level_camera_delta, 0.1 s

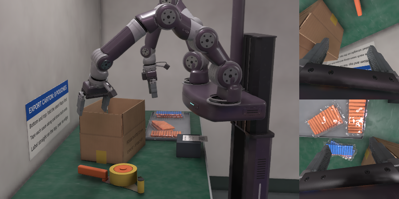R 19 422 1914, 12 99 1, 13 0 -99, 94. L -221 374 1407, -24 91 34, -82 1 -58, 94. Base. Camera 658, 0 23 97, 100 0 0

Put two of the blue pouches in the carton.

R518512526501527499500 L500500501500500500500 B500500500
